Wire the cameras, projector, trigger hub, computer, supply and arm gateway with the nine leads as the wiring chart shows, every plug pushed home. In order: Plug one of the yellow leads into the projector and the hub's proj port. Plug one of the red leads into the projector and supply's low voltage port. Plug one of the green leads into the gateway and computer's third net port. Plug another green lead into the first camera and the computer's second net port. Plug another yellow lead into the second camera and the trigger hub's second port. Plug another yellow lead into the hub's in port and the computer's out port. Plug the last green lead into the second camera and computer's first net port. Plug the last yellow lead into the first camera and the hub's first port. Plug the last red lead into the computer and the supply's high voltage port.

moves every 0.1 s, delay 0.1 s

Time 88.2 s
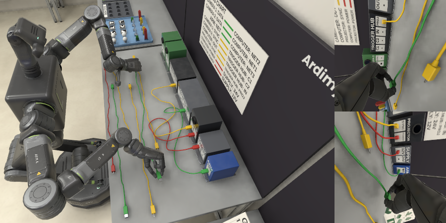C551 R488709339527571435592501538005t515532624i516559626m506545564r490542557l478541552e404665301 L451709505498571571400500497004t515467624i516440625m507456564r490458557l478459552e397643537

R504482548500478500500m500500499r500501499 L509483527500522500500t502489497i502510497m500499499r499499499
R505484553500478500500 L510484530500522500500t501487496i502512496
R505487554501478500500 L510488531500522500500t501486495i502514495
R505489557501478500500 L511489533500522499500t501484494i502515494
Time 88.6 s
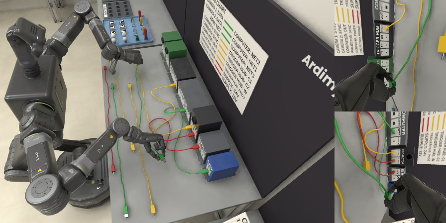C551 R491702357544571445578501563005t515532624i516559626m506545564r490543556l478541551e408661303 L456703514517571569403499525004t515466624i516440625m507455563r490457556l478458551e381643549

R506491559501478499500t501510497i501491497 L511491534499522499500t502484494i503516494
R506494559500478500500t501508498i501493498e524486520 L512493535499521500500
R506496559500478500500e525485523 L512497535500522500500e464521515
R507498558500478500500t501509497i501491497e524486525 L513499534500522500500e471520512
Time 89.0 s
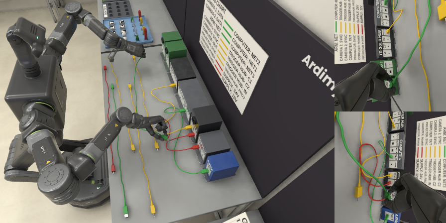C551 R494699380558571460557500582005t515532624i516559626m506545563r490543556l478541551e417657310 L461699526536571561414500551003t515466624i516440625m507455563r489457556l478458551e364649559

R507500557501478500500t502511497i502489496e524491525 L512501533500522500500e478521509
R508503554501478500500t502513496i502488495e523493525 L513502532500522500500e486515505
R508504551501479499500t502515495i502486495e522495527 L512504531500521499500
R508507546501480499500t502517494i502484494 L513505528500520499500
